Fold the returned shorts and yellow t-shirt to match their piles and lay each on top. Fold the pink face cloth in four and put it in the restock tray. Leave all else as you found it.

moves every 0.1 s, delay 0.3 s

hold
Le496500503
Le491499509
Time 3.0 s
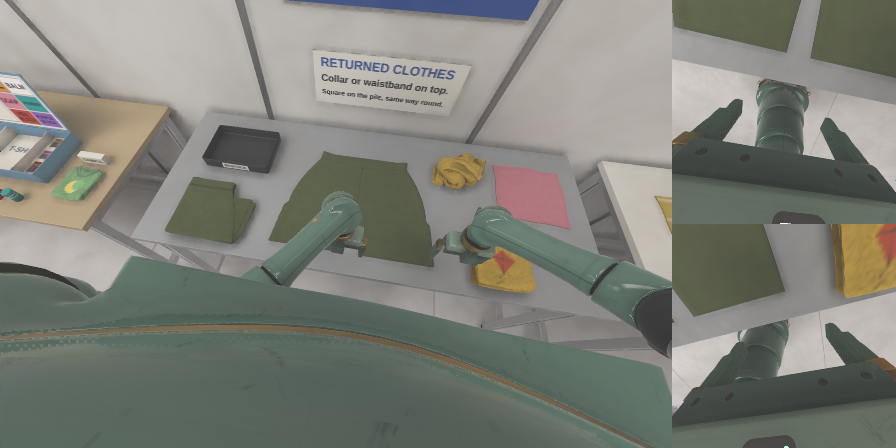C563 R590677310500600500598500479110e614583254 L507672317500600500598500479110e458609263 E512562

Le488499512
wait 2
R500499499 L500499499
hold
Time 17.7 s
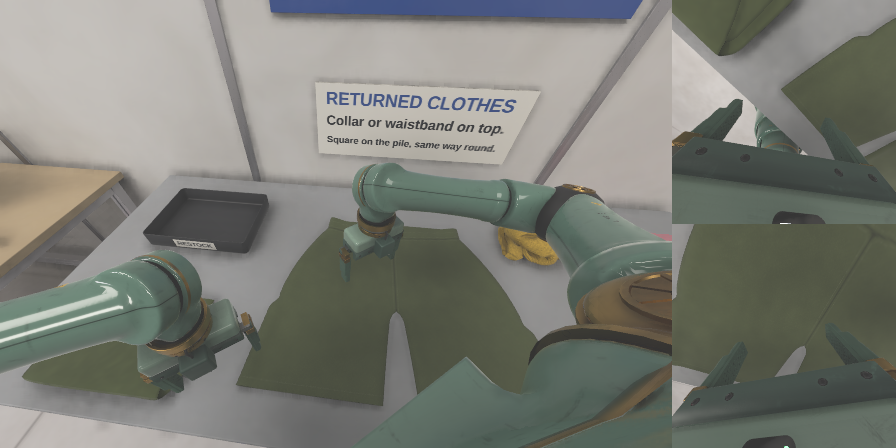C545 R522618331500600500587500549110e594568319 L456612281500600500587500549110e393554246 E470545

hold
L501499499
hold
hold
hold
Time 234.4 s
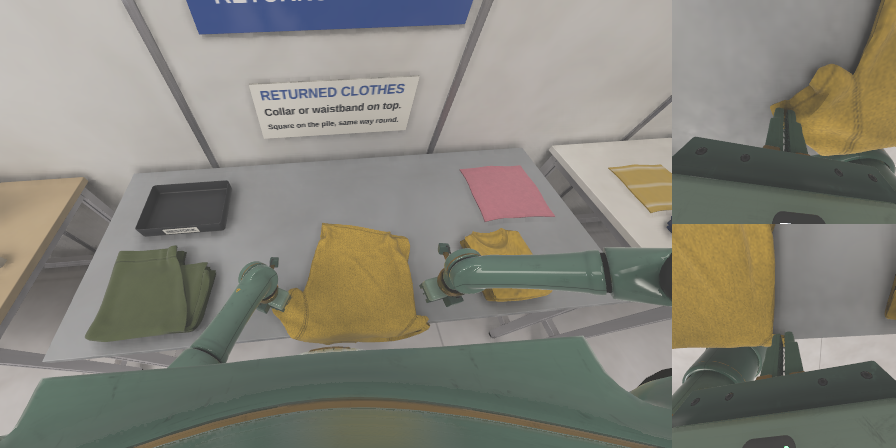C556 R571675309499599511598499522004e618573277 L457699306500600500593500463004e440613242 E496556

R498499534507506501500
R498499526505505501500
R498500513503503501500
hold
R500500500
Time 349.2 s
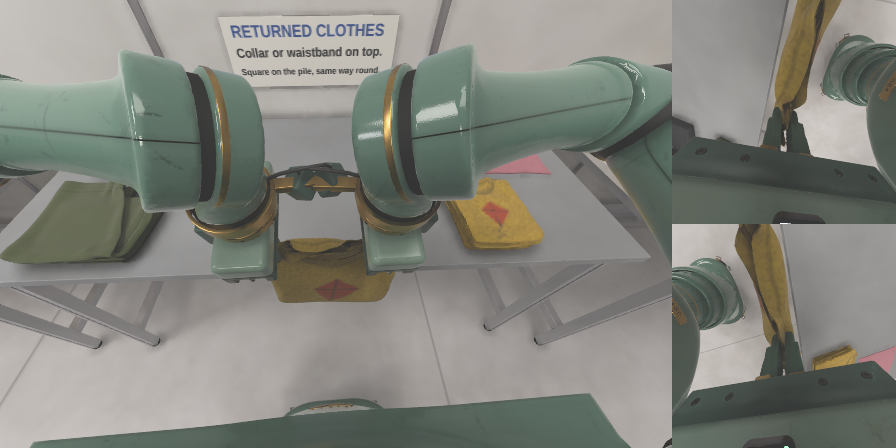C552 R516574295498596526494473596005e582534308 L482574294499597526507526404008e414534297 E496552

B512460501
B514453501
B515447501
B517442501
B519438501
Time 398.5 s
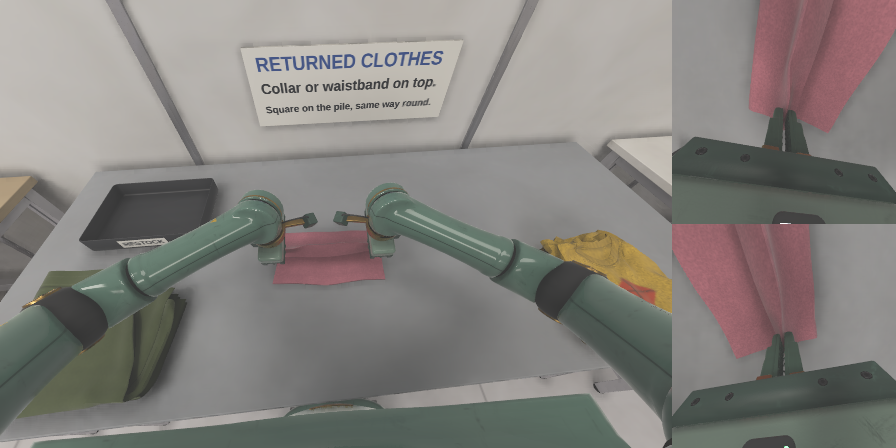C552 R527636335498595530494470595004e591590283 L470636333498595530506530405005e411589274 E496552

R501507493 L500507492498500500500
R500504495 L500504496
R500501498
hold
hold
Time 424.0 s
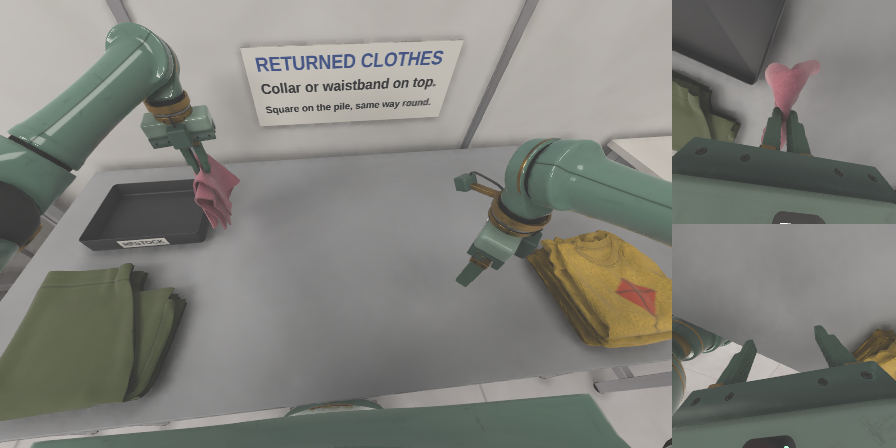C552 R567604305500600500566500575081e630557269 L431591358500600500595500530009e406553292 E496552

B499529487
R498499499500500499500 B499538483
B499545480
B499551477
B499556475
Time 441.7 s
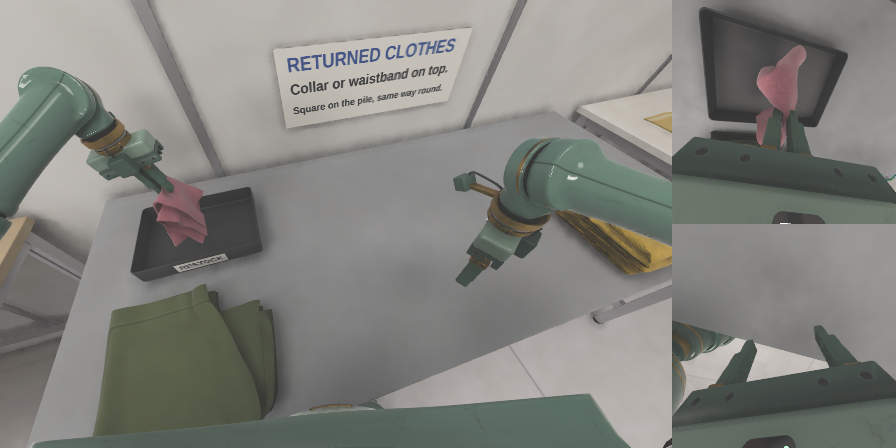C552 R567604305500600500566500575081e630557269 L408599352518598506594481530008e390562277 E496552

L476495492495500512500
L473498491496500512500
L470499490497500512500
L469499490497500512500
L467499489496500512500
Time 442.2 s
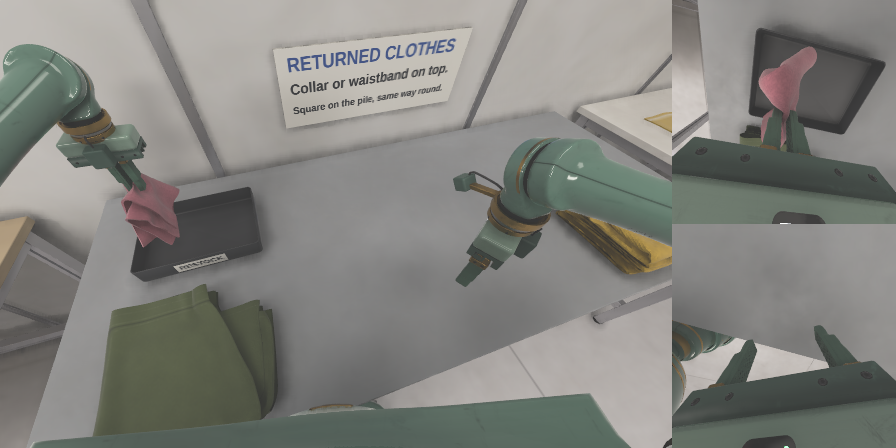C552 R567604305500600500566500575081e630557269 L395595348496600498595505530008e389555278 E496552

L467499489496500511500
L467499489496500511500
L467501489496500512500
L467503489496500512500
L469507490497501512500
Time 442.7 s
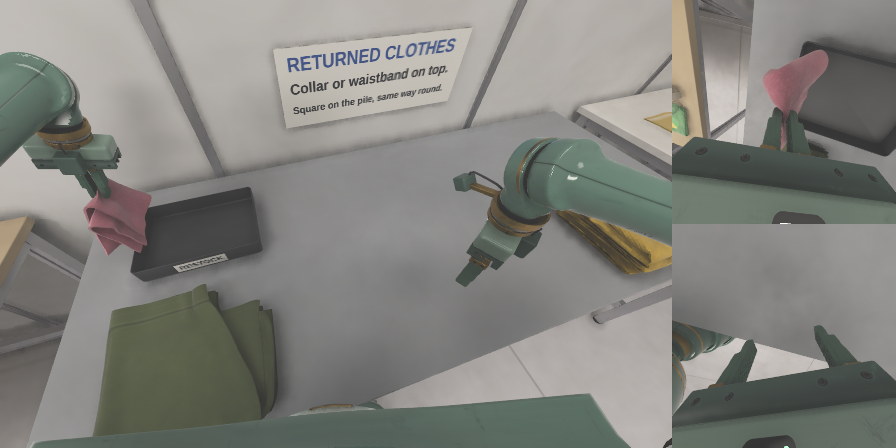C552 R567604305500600500566500575081e630557269 L377595342474596491592528529008e385553275 E496552

L473510491497501511500
L483515494498500509500
L492519497498500506500
L498520499499500504500
L499517499
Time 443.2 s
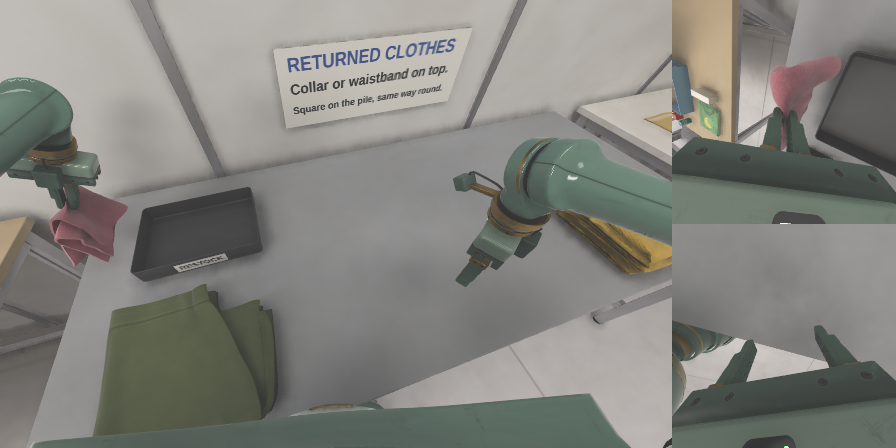C552 R567604305500600500566500575081e630557269 L363598338457589486585545526008e384555273 E496552

L500509499500500501500
L500503499
hold
hold
hold
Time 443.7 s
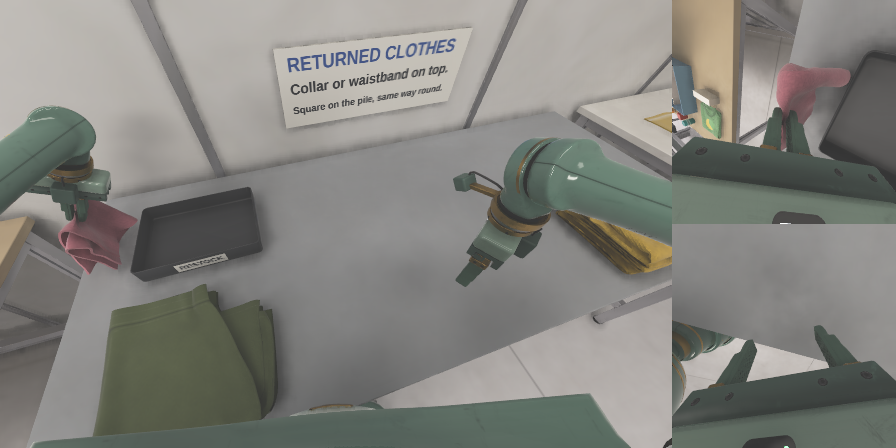C552 R567604305500600500566500575081e630557269 L362606337452587485583550526008e385559273 E496552

hold
hold
hold
hold
hold
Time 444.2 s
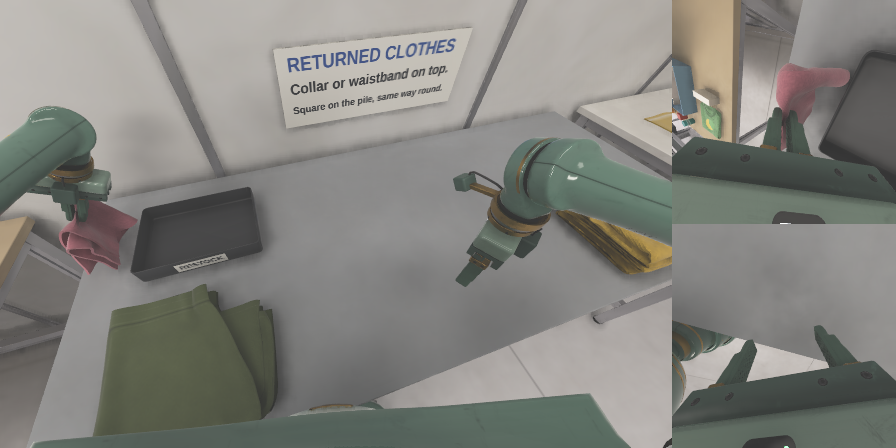C552 R567604305500600500566500575081e630557269 L362606337452587485583550526008e385559273 E496552

hold
L500499500500500501500
hold
hold
hold
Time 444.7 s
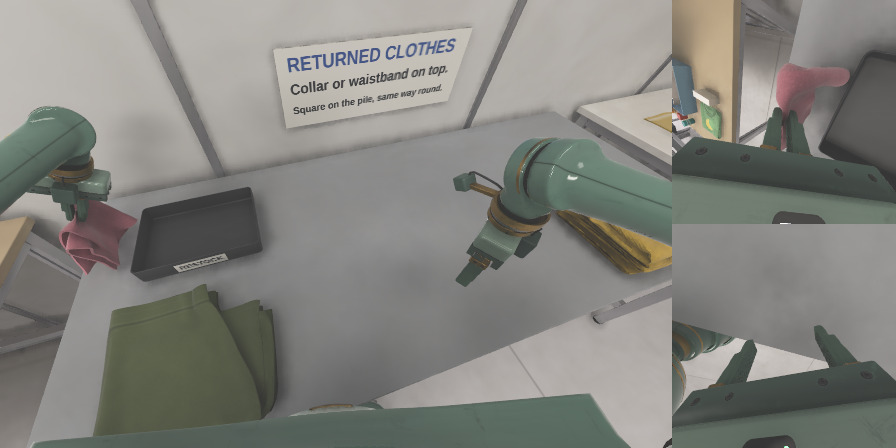C552 R567604305500600500566500575081e630557269 L362606337452586485582550526008e385559273 E496552

hold
hold
hold
hold
hold
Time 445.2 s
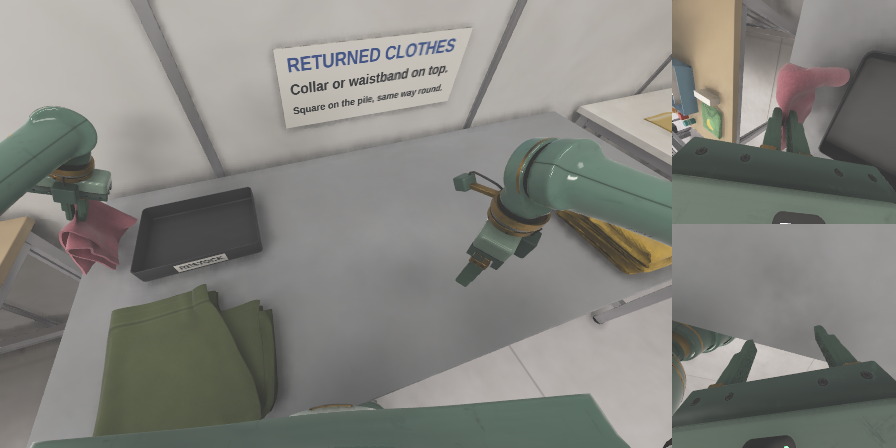C552 R567604305500600500566500575081e630557269 L362606337452586485582551526008e385559273 E496552

hold
hold
hold
hold
hold
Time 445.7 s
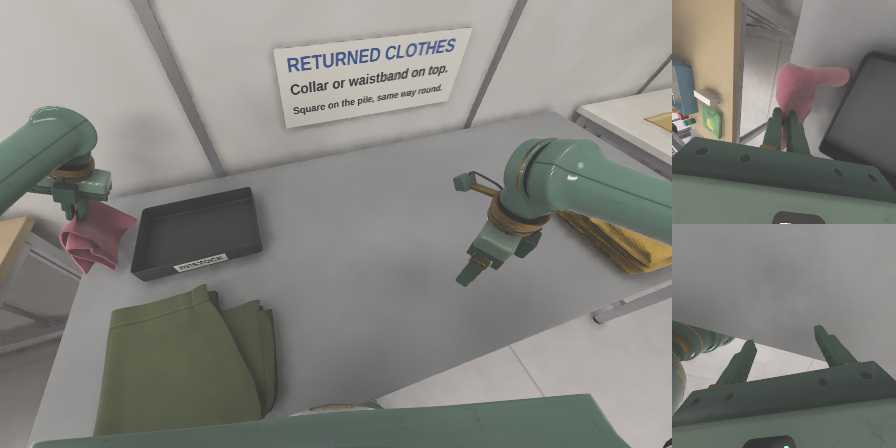C552 R567604305500600500566500575081e630557269 L362606337452586485582551526008e385559273 E496552

hold
hold
hold
hold
hold
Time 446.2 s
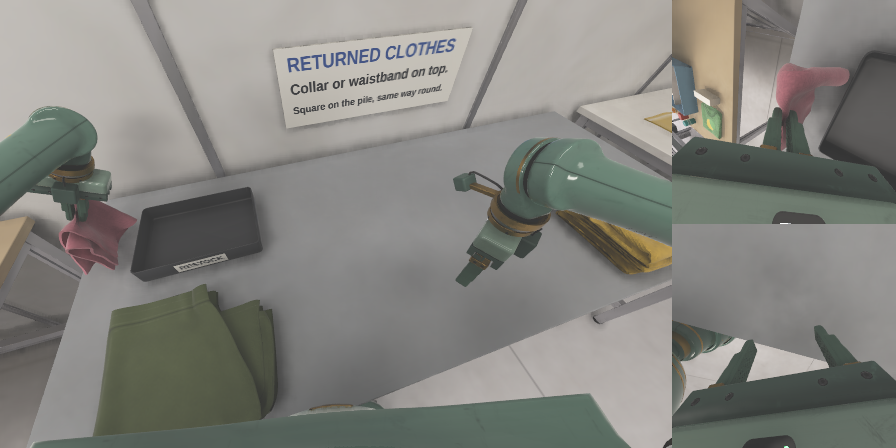C552 R567604305500600500566500575081e630557269 L362606337452586485582551526008e385559273 E496552

hold
hold
hold
L500504500
L501508501500501502500
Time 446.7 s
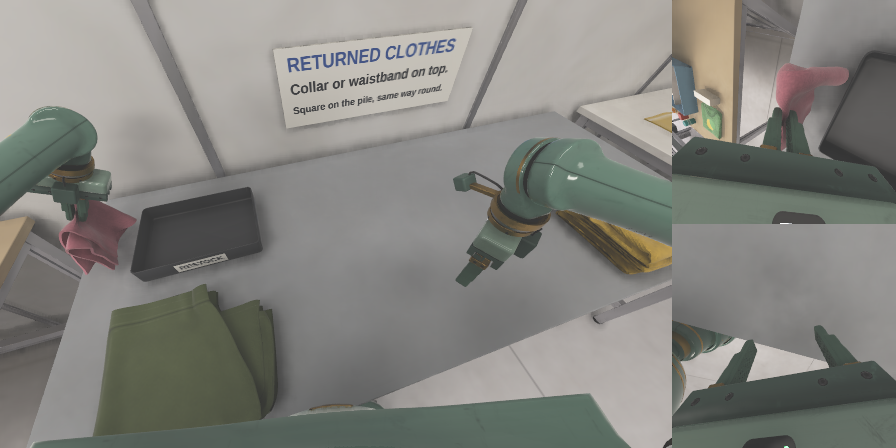C552 R567604305500600500566500575081e630557269 L362606337452586485582551526008e385559273 E496552

L502510501499501503500
L503510502499501503500
L506508502499500503500
L511505503
L515503504500500502500
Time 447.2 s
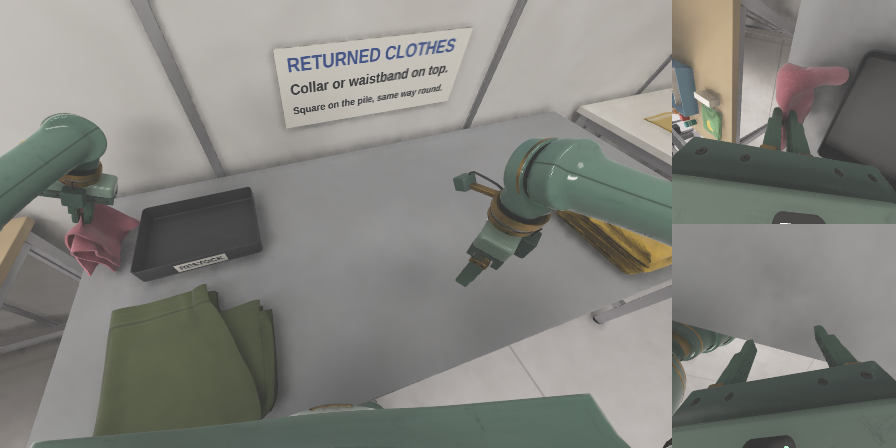C552 R567604305500600500566500575081e630557269 L362610338450585485581553525008e386560273 E496552

L517502505500500502500
L517502505499500503500
L517503505
L515505504499500502500
L514506503
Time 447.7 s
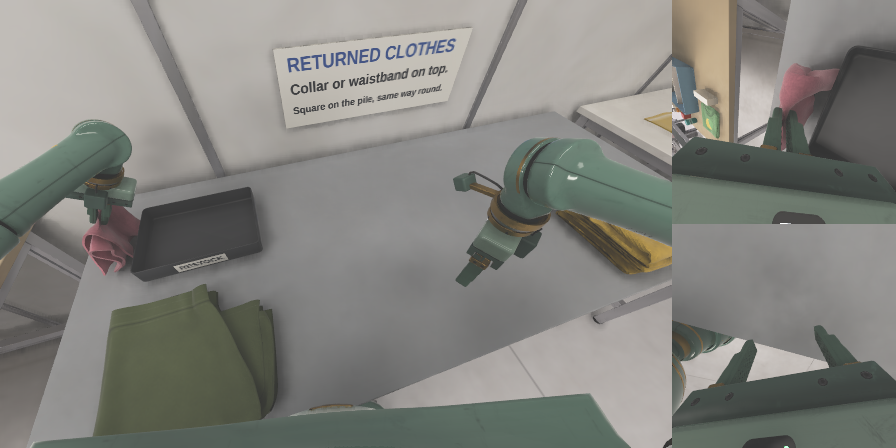C552 R567604305500600500566500575081e630557269 L369612340446583484579556524007e390562276 E496552

L513508503500500501500
L512509504500500501500
L512511504499500502500
L512511503
L512512503500500501500
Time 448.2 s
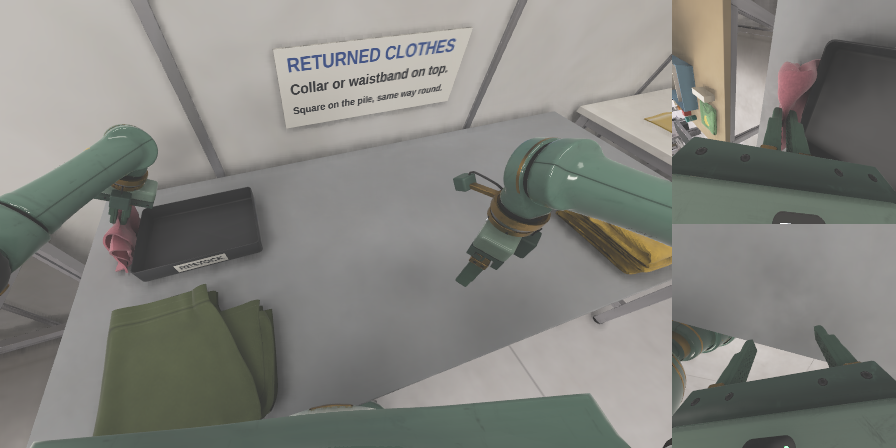C552 R567604305500600500566500575081e630557269 L377616342444581483577559524007e396565280 E496552

L510512503
L510512503500500501500
L510512502
L510513502500501501500
L509513502500501501500
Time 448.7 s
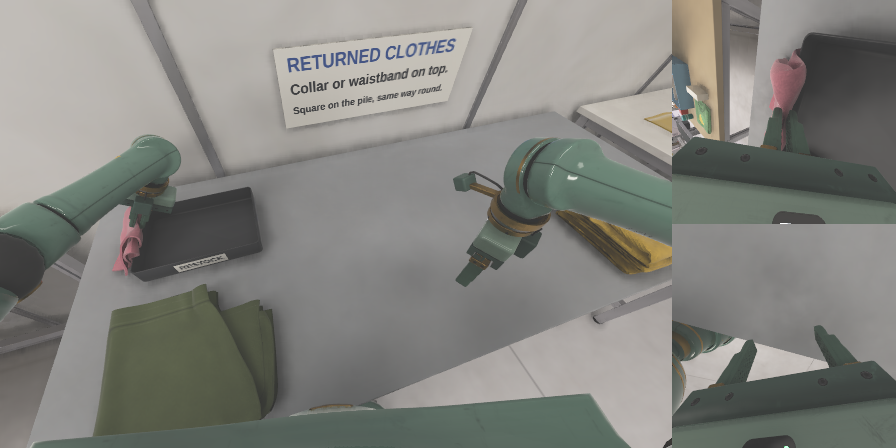C552 R567604305500600500566500575081e630557269 L382622344443580482576560524007e400567283 E496552

L509514503500500501500
L509513503
L510512503
L510512503
L511512503
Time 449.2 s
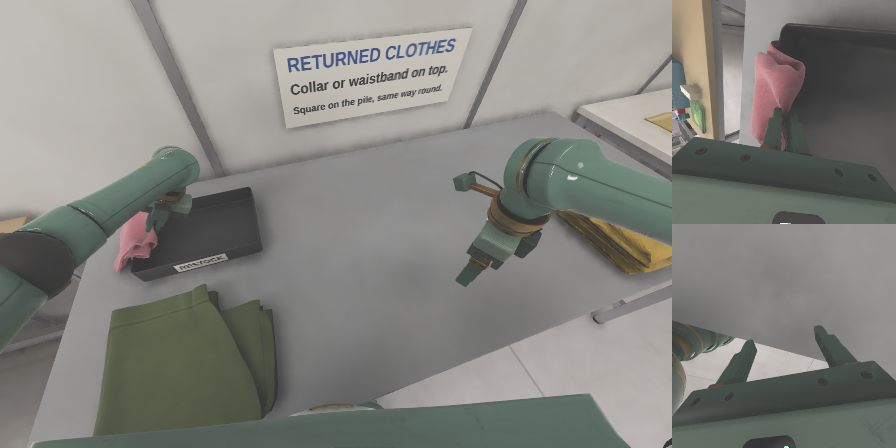C552 R567604305500600500566500575081e630557269 L387630346441579482575562523007e408571286 E496552

L513512503
L513510504
L513508504
L514505504
L515503504
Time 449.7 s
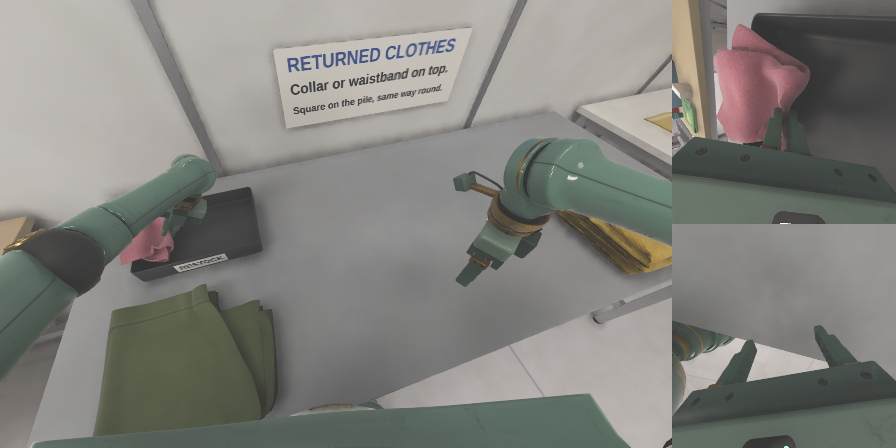C552 R567604305500600500566500575081e630557269 L393636347441579482575562523007e413572288 E496552

L515502505
L516502505
L517502505
L516501505
L516500505
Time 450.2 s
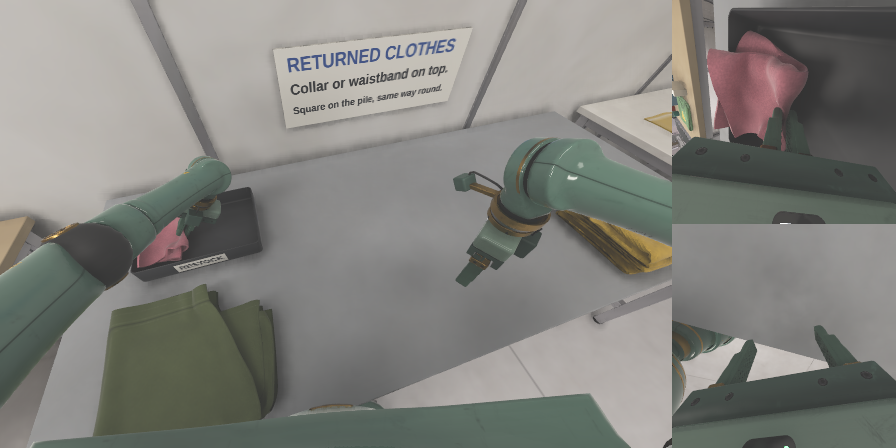C552 R567604305500600500566500575081e630557269 L400638350441579482575562523007e421573291 E496552

L516500505
L516500505
L515500504
L512500503e530492506
L509500503e533490505
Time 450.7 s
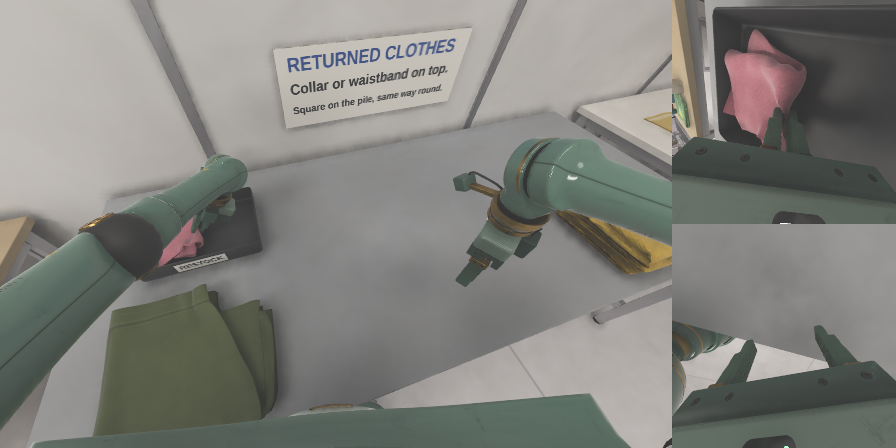C552 R567604305500600500566500575081e630557269 L409639352441579482575562523007e432572294 E496552

Le523493503
hold
hold
L500499500500500500500
hold
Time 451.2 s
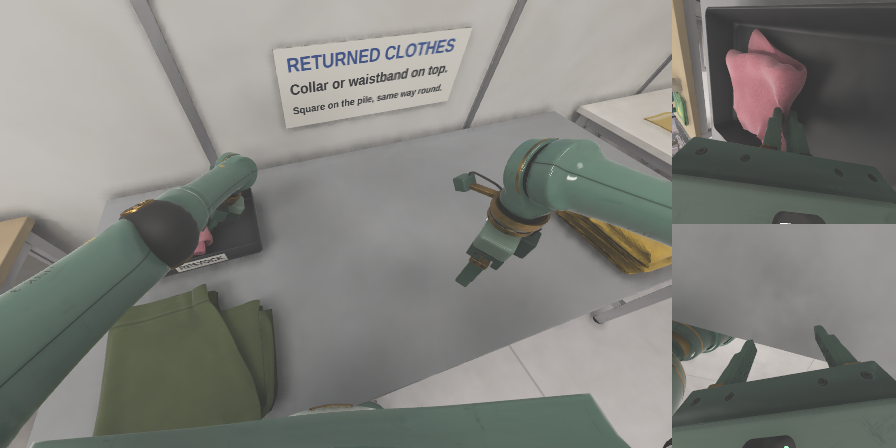C552 R567604305500600500566500575081e629557269 L413639354441579482575562523007e446568297 E496552

hold
L500500500500500500524
hold
L500500499
hold
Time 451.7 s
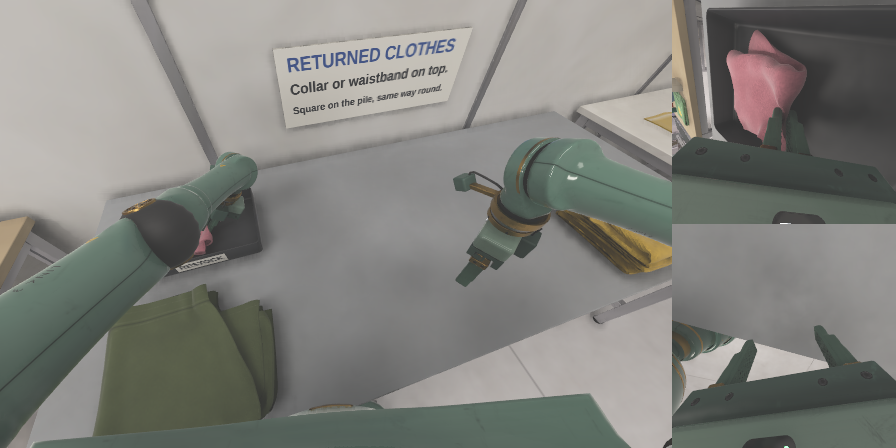C552 R567604305500600500566500575081e630557269 L413639354441578482575562523007e446568297 E496552

hold
L503498501500500499500e492501499
L506495502500500497500e482502499
L511493503501500495500e476503497
L514492503502500493500e475503497
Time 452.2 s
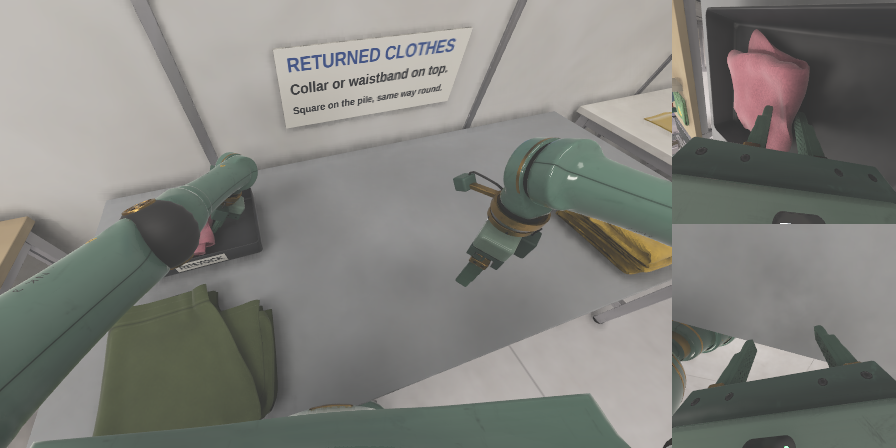C552 R567604305500600500566500575081e630557269 L414639354441579482575562523031e446568296 E496552

L512491502503500490500e470504495
L507489500504500488500
L503486498504499487500
L501485496504499486500
L500484494504499486500
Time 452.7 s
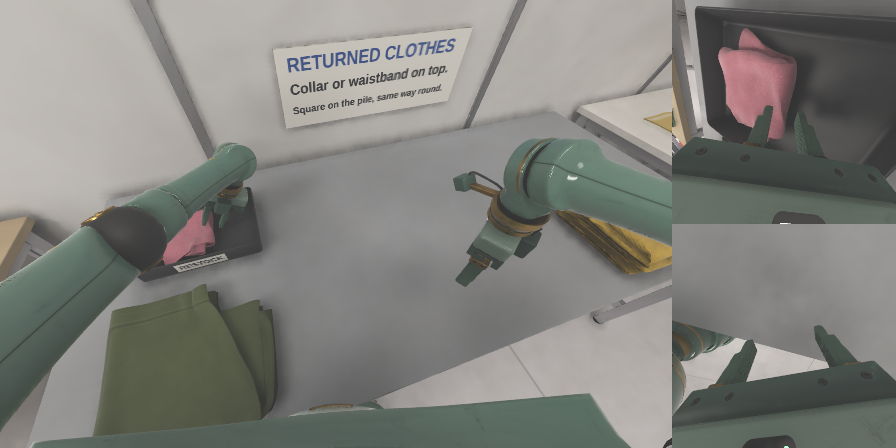C552 R567604305500600500566500575081e629557269 L419635355451586485582551525031e433570295 E496552

L499484493504500486500
L498485492504500486500
L497487492503500487500
L496488491502500490500
L495488491502500492500
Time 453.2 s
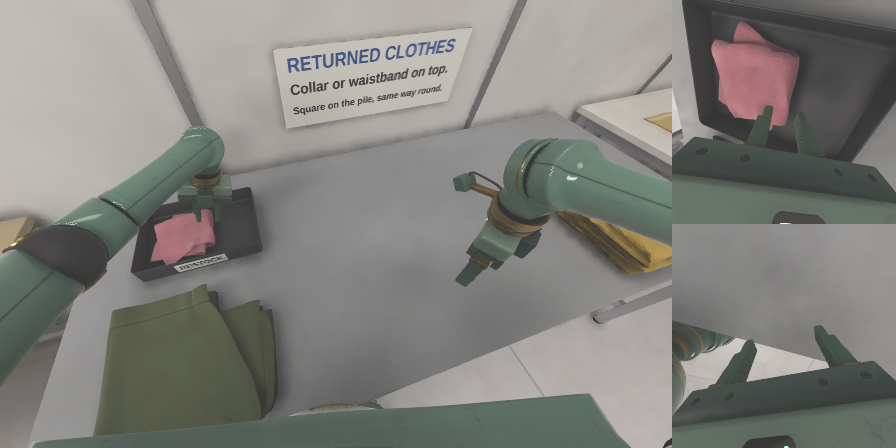C552 R567604305500600500566500575081e630557269 L420627353473596493592528528031e414572289 E496552

L493489490502499492500
L492490489502499492500
L491491488501500493500
L491492488501500493500
L492494491501500494500
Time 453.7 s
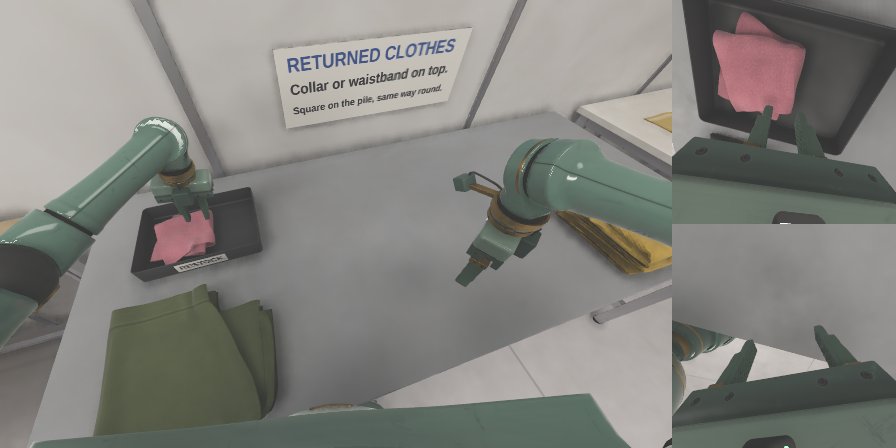C552 R567604305500600500566500575081e630557269 L417621349490599497595510529031e402572282 E496552

L493496493501500496500
L496498495501500498500
hold
hold
hold
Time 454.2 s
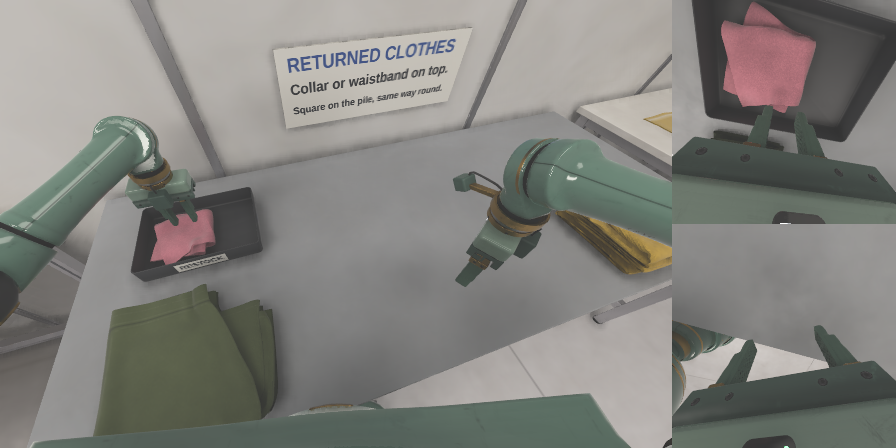C552 R567604305500600500566500575081e630557269 L413618344500600500596500529031e394571275 E496552

L499500499500503500520
L498500499500506500500
L497501498500509501500
L496503497500512501500
L496505497500514501500
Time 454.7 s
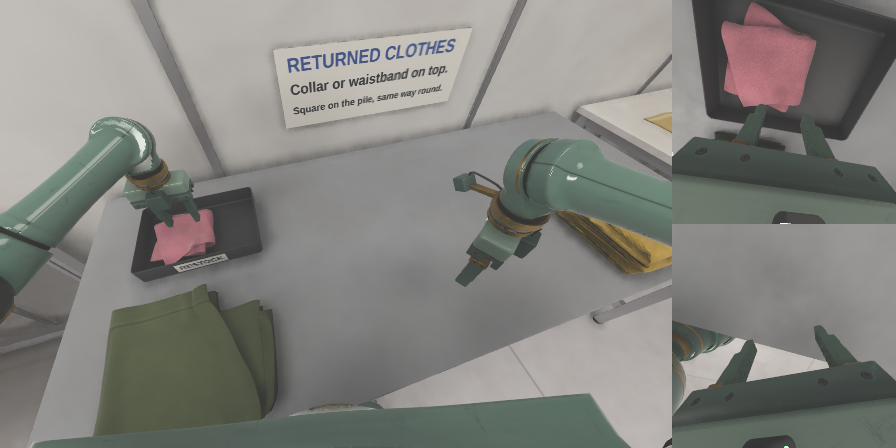C552 R567604305500600500566500575081e630557269 L413618344500600500597500525051e393572274 E496552

L497506497500514501500
L497507498500514501500
L497508498500514501500
L497509497500514501500
L497510497500514502500
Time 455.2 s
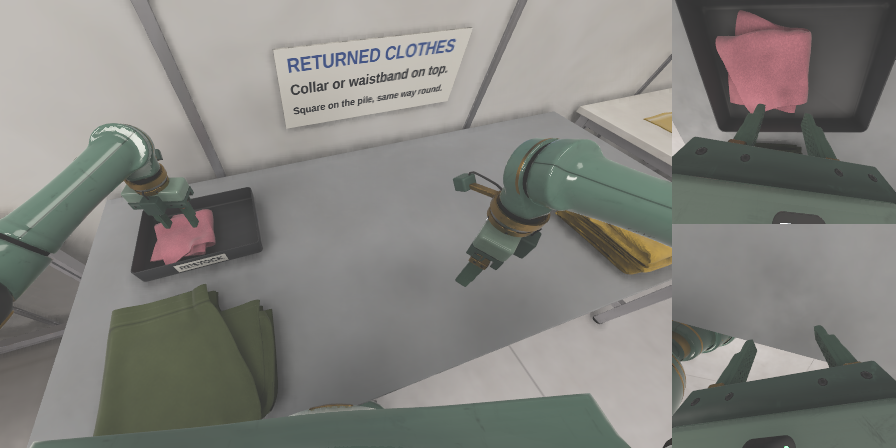C552 R567604305500600500566500575081e630557269 L411620343498600500600502504051e392573273 E496552

L496511497500513502500
L497513497500513501500
L497513498500514501500
L497513498500513501500
L498514497500509501500
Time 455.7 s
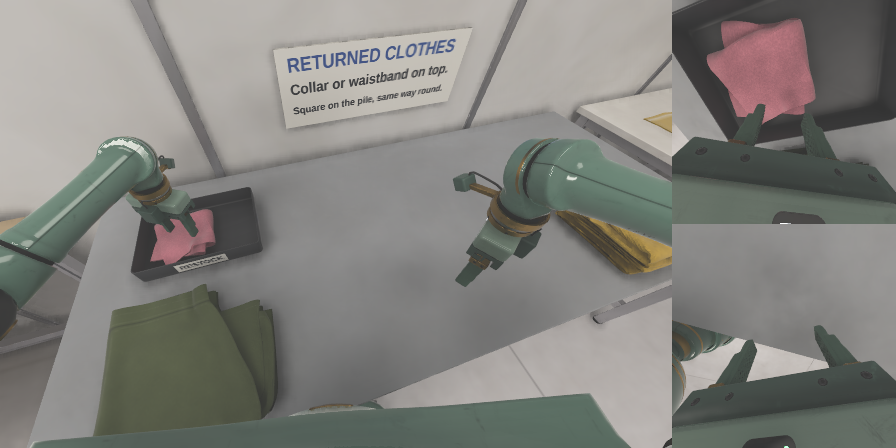C552 R567604305500600500566500575081e630557269 L409626341496600501598504479051e392575271 E496552

L498516498
L498518498
L498519498500500500500
L498517498
L499513498
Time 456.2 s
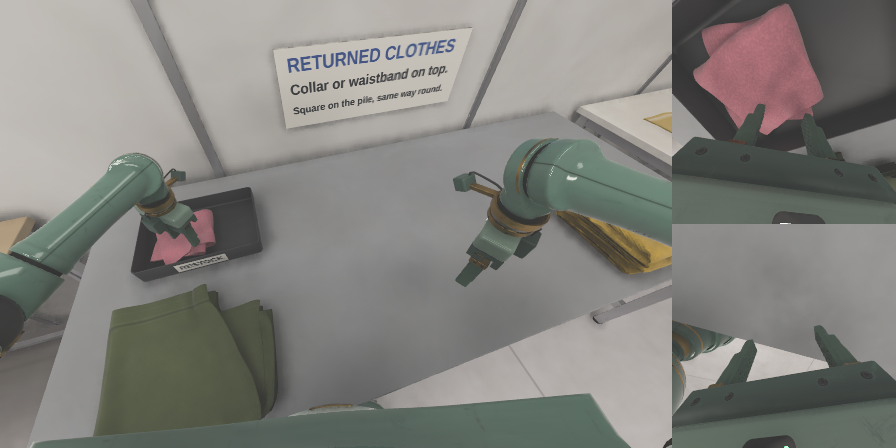C552 R567604305500600500566500575081e630557269 L408635340495600502593506464051e394579269 E496552

L500507499
hold
hold
hold
hold
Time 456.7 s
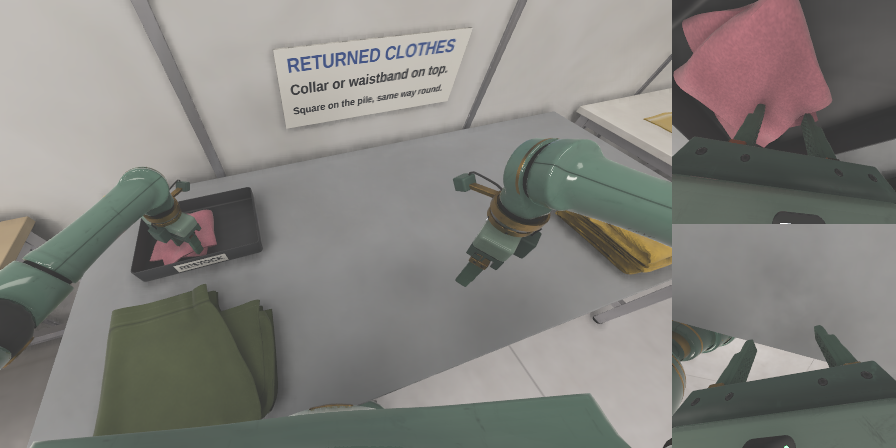C552 R567604305500600500566500575081e630557269 L407640340495600502593506464051e395581268 E496552

hold
hold
L499501499
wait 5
L500501500
hold
hold
hold
L498500500500500500534
L494501502
L491501503
L492500503
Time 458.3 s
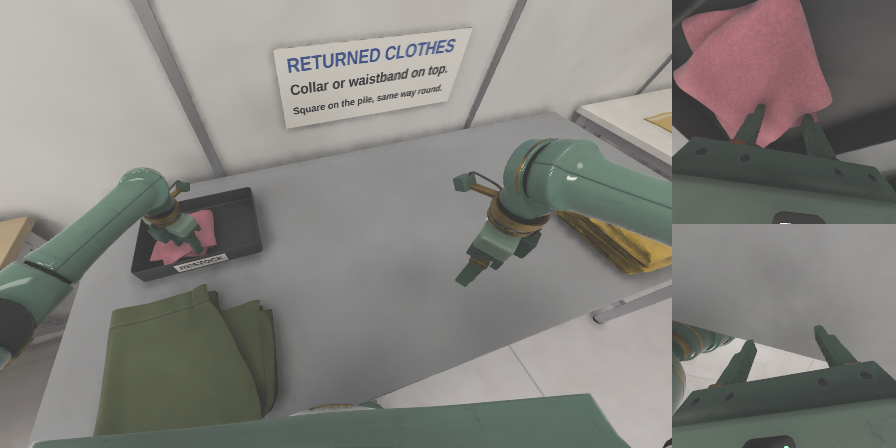C552 R567604305500600500566500575081e630557270 L407641340495600502593506464051e395581268 E496552

L493499502
L495500501
hold
hold
L500500500
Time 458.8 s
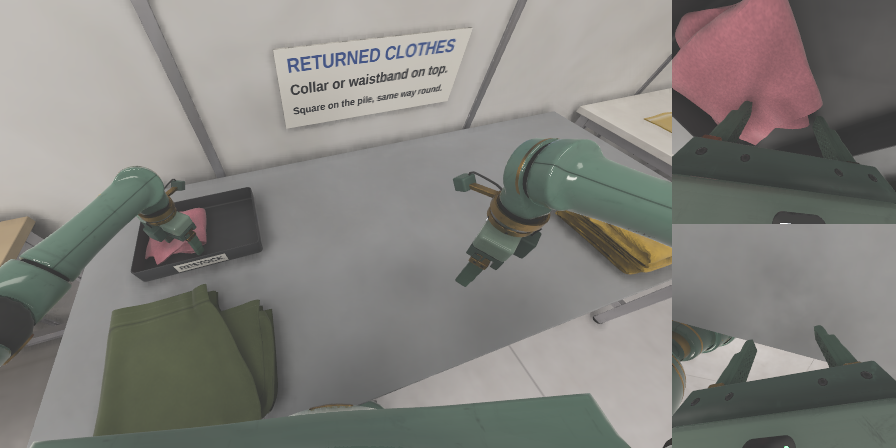C552 R567604305500600500566500575081e630557269 L403641341495600502593506464085e395580269 E496552

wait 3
L500501500
L501501500
L503501500
L506500501
L509500501
L512501501
L515501501
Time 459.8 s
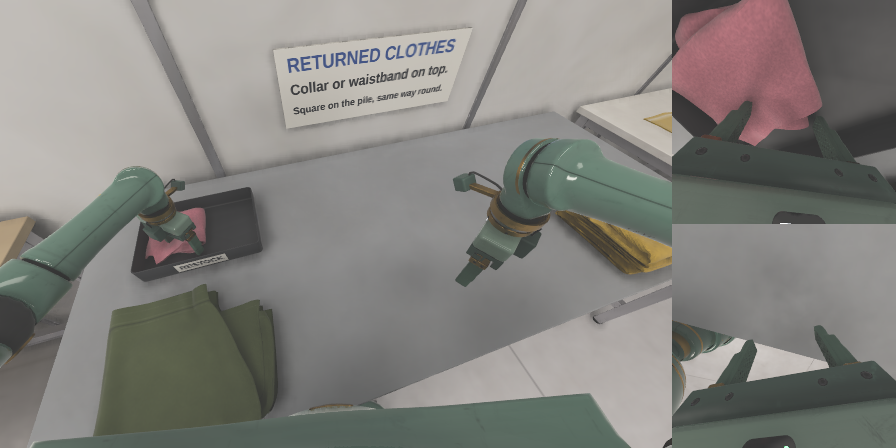C552 R567604305500600500566500575081e630557270 L403641342494600502593506464086e395581269 E496552

L517501502
L517501502
L516501502
L515501502
L512501501
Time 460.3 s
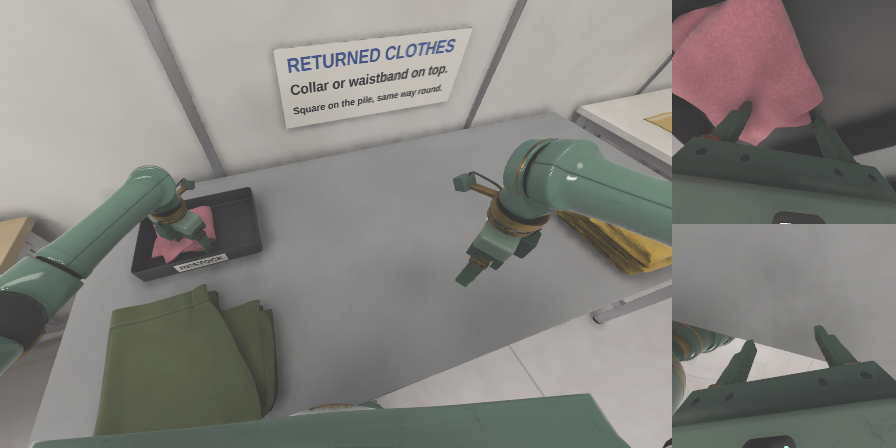C552 R567604305500600500566500575081e630557270 L410641342494600502593506464086e397582270 E496552

L508501501
hold
L502501500
hold
hold
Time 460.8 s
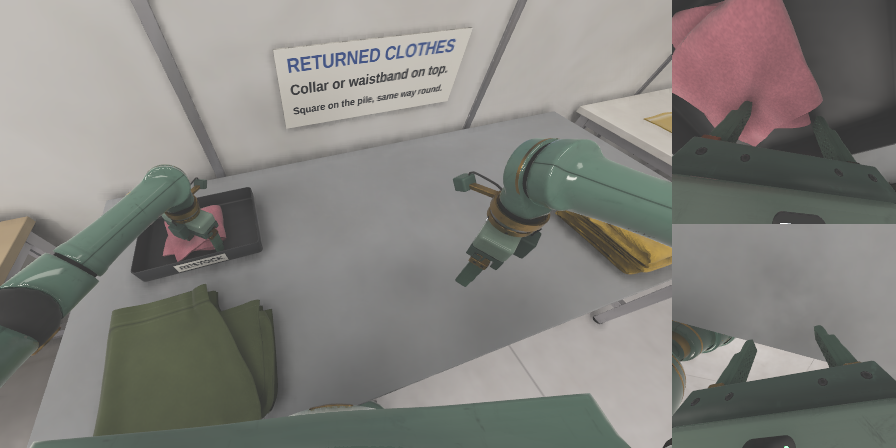C552 R567604305500600500566500575081e630557270 L416641343494600502593506464086e400583272 E496552

hold
L500496499
L500491499
L500488500
L500487500
L500487500
L499489500
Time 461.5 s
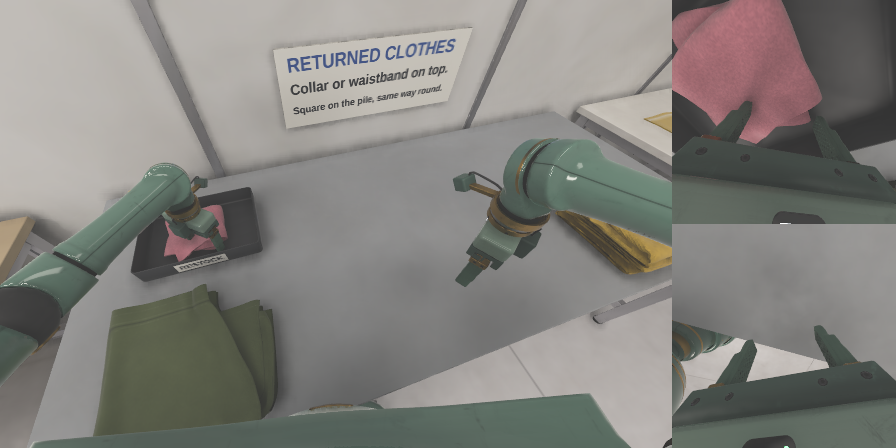C552 R567604305500600500566500575081e630557269 L417640343494600502593506464085e400582272 E496552

L500493500
hold
hold
hold
L498501502501497502460
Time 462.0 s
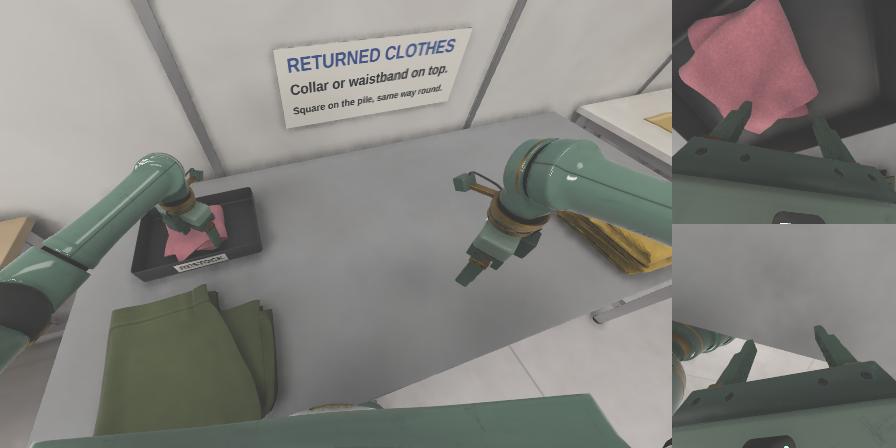C552 R567604305500600500566500575081e630557269 L417634343495600502593506464085e398580273 E496552

L497502505502494503460
L497504505502494503462
L498506503501496503500
L499508500
L500509500
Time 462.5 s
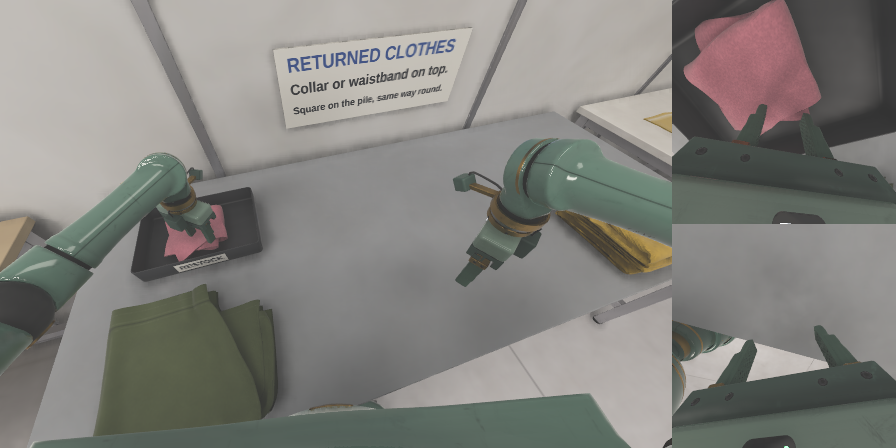C552 R567604305500600500566500575081e630557269 L416635345492600503595509469045e399580273 E496552

L500510499
L500509499500499500500
L500505500
L500502500
hold
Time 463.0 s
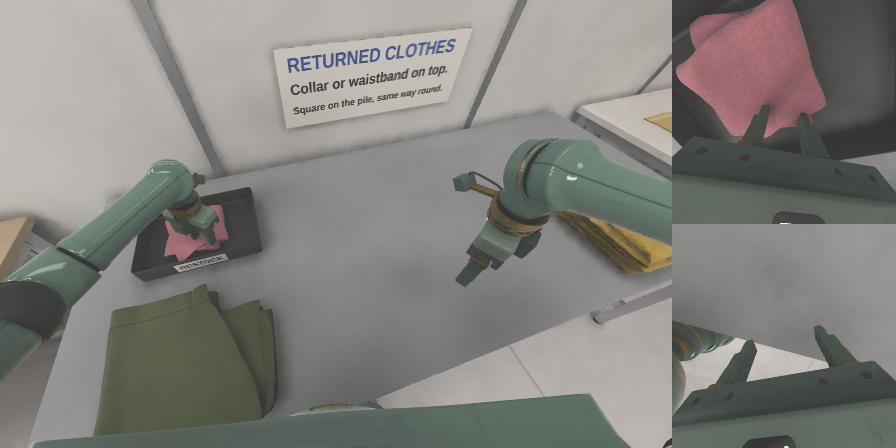C552 R567604305500600500566500575081e630557269 L416640345489599503595511472039e401582274 E496552

hold
hold
L500501499
L500502499
hold
hold
L500502499
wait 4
L499502499
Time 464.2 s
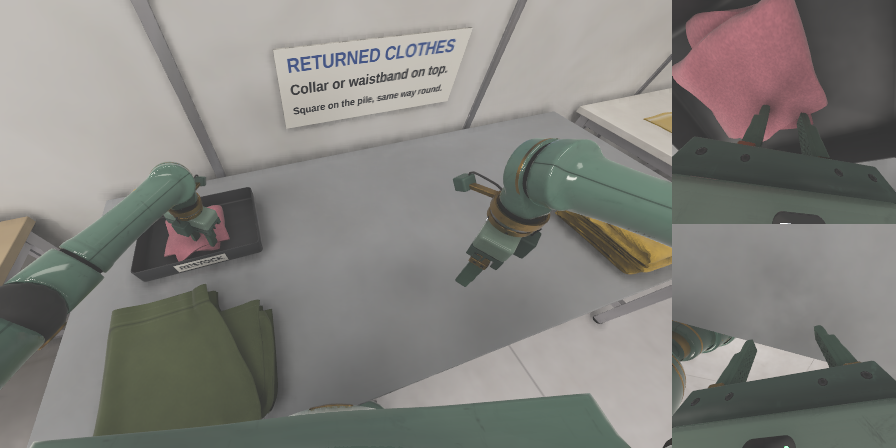C552 R567604305500600500566500575081e630557270 L416641345489599503595511472039e401582274 E496552

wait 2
L500499499
L500496498
L501496496
L501497495
L501500494
L502503495
L501505497
